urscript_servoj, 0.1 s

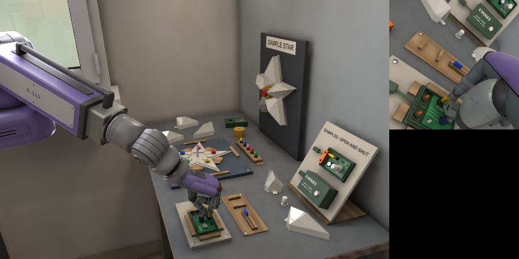R joints 56 69 29 35 -41 -60, 427 -422 44, 3 -4 -100, 95 -31 4, 0, tips 15 45 121, 16 57 121, 6 33 71, -8 29 65, -17 31 57. Torso joints 706. Base. Camera 109 -1011 542, 42 82 -38, 88 -47 -6
servoj([0.9843, 1.1964, 0.029, 0.6058, -0.7135, -1.0426])
rq_move(255)
set_thumb([0.015, 0.045, 0.121])
set_index([0.016, 0.057, 0.121])
set_middle([0.006, 0.033, 0.071])
set_ring([-0.008, 0.029, 0.065])
set_little([-0.017, 0.031, 0.057])
set_torso([0.706])
set_base([0.000, 0.000, 0.0000])

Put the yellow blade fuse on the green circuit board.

servoj([0.9819, 1.1852, 0.032, 0.6061, -0.7074, -1.0462])
set_thumb([0.024, 0.085, 0.091])
set_index([0.025, 0.017, 0.096])
set_middle([0.007, 0.032, 0.071])
set_ring([-0.009, 0.029, 0.063])
set_little([-0.016, 0.031, 0.058])
